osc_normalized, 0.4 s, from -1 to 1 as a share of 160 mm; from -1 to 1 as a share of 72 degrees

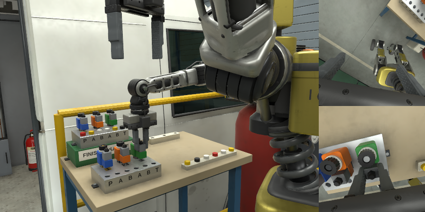R 461 -40 101, 0 0 -100, -40 -91 0, 25. L 225 257 412, 0 0 -100, 0 -100 0, 110. Base. Camera -66 637 391, 54 -82 -17, -84 -55 -2

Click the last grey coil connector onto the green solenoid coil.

[0.000, -0.001, -0.006, 0.000, 0.003, 0.000, 0.27, 0.000, 0.000, 0.000, 0.000, 0.000, 0.000, -1.00, 0.000, 0.000, 0.000]
